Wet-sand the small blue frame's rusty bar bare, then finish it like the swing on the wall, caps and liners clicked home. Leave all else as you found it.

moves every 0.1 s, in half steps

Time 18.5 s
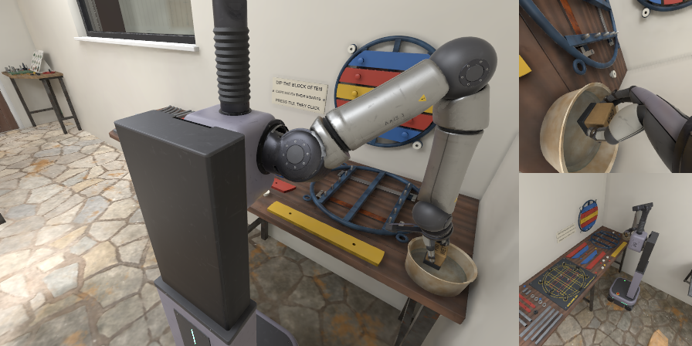C531 R613629367524595481564499577040t513513604i520566605m506566605r491536548e575514358

R502428528498500500500t504541484i498478494r500500499e451444563
R502446563t504538486i498480495m499481493e461460569
R504466603t503532490i498483496m499484495r500501499e470478583
R501482640t502524494i499487498m499488497e472492607
R492494665t501518497i499491499m500491498
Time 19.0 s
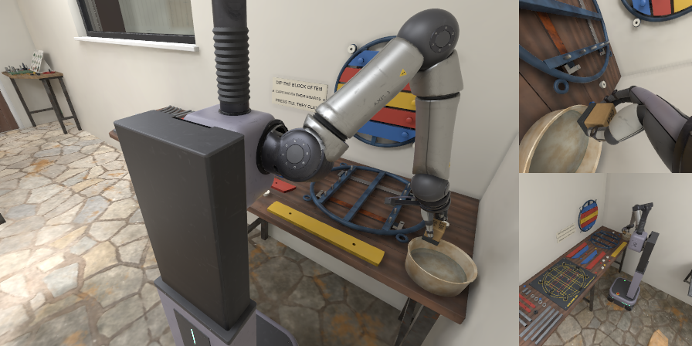C531 R614619380524595480564500577040t513513605i520566605m505566605r491536547e568506373

R471498675t501514498i499493499m500493499
R445500674t501511498i499494499m500494499
R424508662t501513498e422512630
R418522641t502521496i500490499m500490498r500499501e424524619
R428546608t503533490i499483497m499484495e445544603
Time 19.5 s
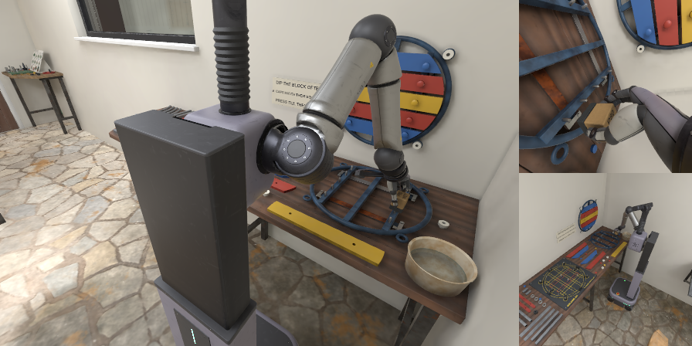C531 R605620412524595480564501577041t513512604i520566605m505566606r491536547e555508400

R450574569t504543483i498478494m499479492e479566588
R472588536i498478494m499479492e508580570
R489586514t504541485
R496578503t504537487i499481496m500482494
R501576494t503532490i499484496m500484495r500501499
